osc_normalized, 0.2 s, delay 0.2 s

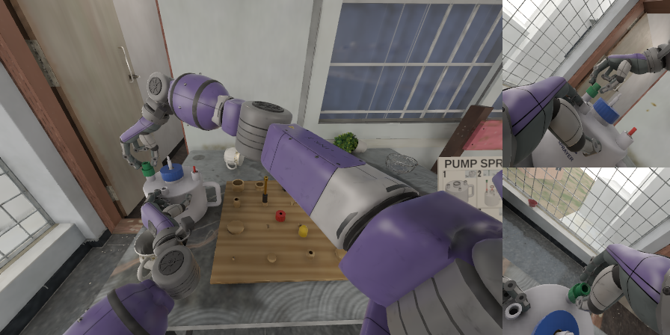R 714 -188 195, 0 0 -100, 64 77 0, 27, tips 14 26 124, 24 68 125, 6 68 125, -10 40 66. L 595 -201 133, 61 -78 -13, -79 -58 -20, 41, tips 15 -8 125, 15 -85 126, 6 -44 74, -10 -40 66. Base. Head -48 31. Camera 182 -67 443, 58 -64 -51, -74 -67 0

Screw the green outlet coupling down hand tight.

[0.000, -0.004, 0.002, 0.001, -0.001, -0.005, 0.61, 0.003, 0.013, 0.000, 0.000, -0.013, 0.000, -0.001, -0.017, -0.001, 0.000, 0.000, 0.000, 0.000, 0.000, 0.000, 0.000, 0.000, 0.000, 0.18, 0.000, 0.000, 0.000, 0.004, -0.006, -0.004, 0.000, 0.000, 0.000, 0.000, 0.000, 0.000, 0.000, 0.000, 0.000, 0.000, 0.000]
